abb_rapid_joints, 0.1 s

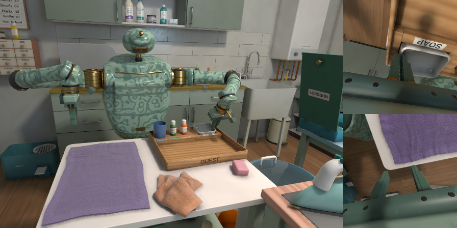R joints 108 82 -76 139 -121 126 -75, 352 -325 152, 0 0 -100, 100 -4 0, 49. L joints 112 74 -107 116 148 -125 -94, 362 367 59, -43 0 -90, 0 -100 0, 4. Torso joints 210. Base. Camera 1315 -214 495, -89 31 -32, 32 95 4
T_ROB_R: MoveAbsJ [108.3,82.4,-76.4,138.6,-120.9,126.3,-74.8], vmax, fine, tool0;
T_ROB_R: g_MoveTo 49.2;
T_ROB_L: MoveAbsJ [112.4,74.2,-106.9,116.2,148.4,-124.6,-94.2], vmax, fine, tool0;
T_ROB_L: g_MoveTo 3.9;
Set_torso [209.5];
Set_base [0.0,0.0,0.0];

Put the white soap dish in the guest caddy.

T_ROB_R: MoveAbsJ [108.2,82.5,-76.5,138.5,-120.9,126.2,-74.9], vmax, fine, tool0;
T_ROB_L: MoveAbsJ [112.1,73.8,-106.8,116.1,148.3,-124.2,-94.5], vmax, fine, tool0;
T_ROB_L: g_MoveTo 0.1;
Set_base [-0.1,0.1,0.0];
